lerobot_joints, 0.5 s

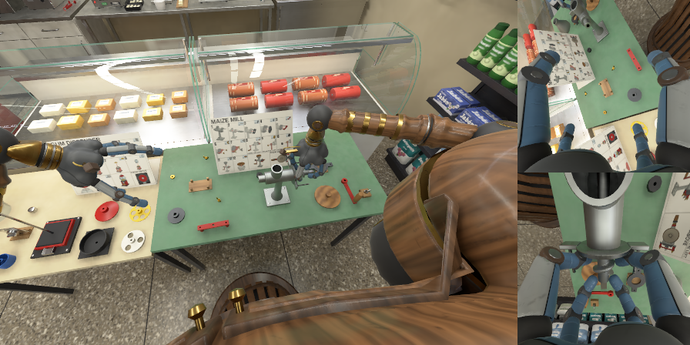R joints 78 80 -108 125 73 -84 105, 494 -377 198, -5 0 -100, 57 -82 -2, 47, tips 0 -42 177, 39 3 178, 4 25 177, -27 -3 176. L joints 71 52 -68 125 -90 96 -130, 560 217 389, 10 -62 -78, -100 -7 -7, 195, tips 0 110 179, 110 0 179, 0 -110 179, -110 0 179. Torso joints 467. Base. Camera 104 -25 900, 53 -19 -83, -34 -94 0
{"right_j1.pos": 77.9, "right_j2.pos": 79.9, "right_j3.pos": -107.5, "right_j4.pos": 124.9, "right_j5.pos": 73.2, "right_j6.pos": -83.7, "right_j7.pos": 104.9, "right_grip.pos": 24, "right_thumb_x.pos": 0.0, "right_thumb_y.pos": -42.3, "right_thumb_z.pos": 177.3, "right_index_x.pos": 39.1, "right_index_y.pos": 2.5, "right_index_z.pos": 177.6, "right_middle_x.pos": 3.7, "right_middle_y.pos": 24.7, "right_middle_z.pos": 176.6, "right_ring_x.pos": -26.9, "right_ring_y.pos": -3.4, "right_ring_z.pos": 176.3, "left_j1.pos": 71.1, "left_j2.pos": 51.8, "left_j3.pos": -68.0, "left_j4.pos": 124.6, "left_j5.pos": -89.5, "left_j6.pos": 95.7, "left_j7.pos": -130.3, "left_grip.pos": 100, "left_thumb_x.pos": 0.0, "left_thumb_y.pos": 109.8, "left_thumb_z.pos": 178.8, "left_index_x.pos": 109.8, "left_index_y.pos": 0.0, "left_index_z.pos": 178.8, "left_middle_x.pos": 0.0, "left_middle_y.pos": -109.9, "left_middle_z.pos": 178.8, "left_ring_x.pos": -109.8, "left_ring_y.pos": 0.0, "left_ring_z.pos": 178.8, "t1.pos": 467.3, "forward.pos": 0.0, "left.pos": 0.0, "turn_left.pos": 0.0}

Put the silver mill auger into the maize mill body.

{"right_j1.pos": 91.9, "right_j2.pos": 75.5, "right_j3.pos": -102.0, "right_j4.pos": 120.9, "right_j5.pos": 88.8, "right_j6.pos": -76.1, "right_j7.pos": 83.0, "right_grip.pos": 17, "right_thumb_x.pos": 0.0, "right_thumb_y.pos": -32.6, "right_thumb_z.pos": 178.8, "right_index_x.pos": 30.5, "right_index_y.pos": 0.0, "right_index_z.pos": 178.8, "right_middle_x.pos": -0.3, "right_middle_y.pos": 16.4, "right_middle_z.pos": 178.4, "right_ring_x.pos": -19.7, "right_ring_y.pos": 0.4, "right_ring_z.pos": 179.0, "left_j1.pos": 71.1, "left_j2.pos": 51.8, "left_j3.pos": -68.0, "left_j4.pos": 124.6, "left_j5.pos": -89.5, "left_j6.pos": 95.7, "left_j7.pos": -130.3, "left_grip.pos": 100, "left_thumb_x.pos": 0.0, "left_thumb_y.pos": 109.8, "left_thumb_z.pos": 178.8, "left_index_x.pos": 109.9, "left_index_y.pos": 0.0, "left_index_z.pos": 178.8, "left_middle_x.pos": 0.0, "left_middle_y.pos": -109.9, "left_middle_z.pos": 178.8, "left_ring_x.pos": -109.9, "left_ring_y.pos": 0.0, "left_ring_z.pos": 178.8, "t1.pos": 467.3, "forward.pos": 0.2, "left.pos": 0.2, "turn_left.pos": 0.0}
